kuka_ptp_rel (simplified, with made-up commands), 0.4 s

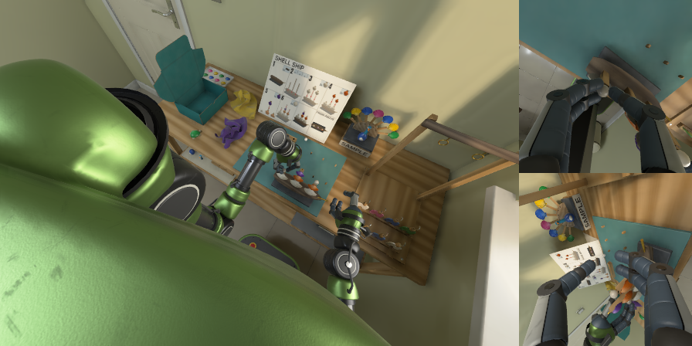R joints -29 -37 132 -86 -22 -80, 426 -98 960, 77 27 -57, -62 13 -77, 27, tips 0 -23 145, 12 21 146, -12 22 147. L joints -4 -3 127 32 -97 136, 438 140 919, 0 0 -100, 51 -86 0, 7, tips 0 12 145, 12 -11 146, -12 -13 146. Torso joints 621. Base. Camera 83 34 1605, 37 24 -90, 55 -84 0

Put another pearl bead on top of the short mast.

L: GRIP(8.1)
L: SET_thumb({thumb_x 0.0, thumb_y 7.7, thumb_z 2.4})
L: SET_index({index_x 0.0, index_y -6.5, index_z 1.9})
L: SET_middle({middle_x 0.0, middle_y -5.8, middle_z 1.4})
